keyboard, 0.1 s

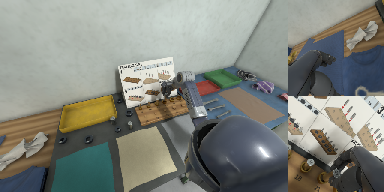R 153 507 581, -1 100 0, -35 0 94, 12, tips 15 33 124, 23 60 126, 5 60 125, -10 43 56, -22 42 51. L -556 378 -52, 0 100 0, 72 0 -69, 96, tips 15 12 123, 21 -106 124, 4 -106 125, -13 -107 122, -28 -104 102. Base. Head -34 41. Camera 601, 0 66 75, 100 0 0

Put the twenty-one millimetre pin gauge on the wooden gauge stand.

R> f2 x12
